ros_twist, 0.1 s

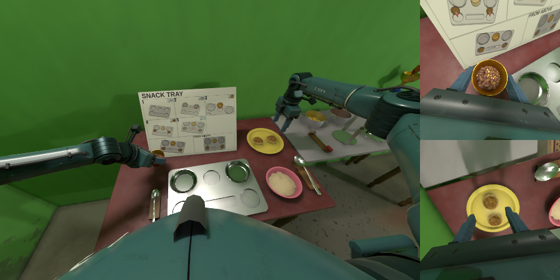R 597 -392 115, 1 1 -100, -100 -4 -1, 66. L 480 182 83, 48 -33 -81, -57 -82 -1, 71. Base. Camera 109 -8 549, 69 -7 -72, -10 -100 0

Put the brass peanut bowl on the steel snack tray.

right_twist: {linear: {x: 0.000, y: 0.000, z: 0.000}, angular: {x: 0.00, y: 0.00, z: 0.00}}
right_gripper: {position: 0.066}
left_twist: {linear: {x: -0.050, y: -0.195, z: -0.007}, angular: {x: -0.07, y: 0.00, z: 0.18}}
left_gripper: {position: 0.061}
cmd_vel: {linear: {x: 0.000, y: 0.000}, angular: {z: 0.00}}
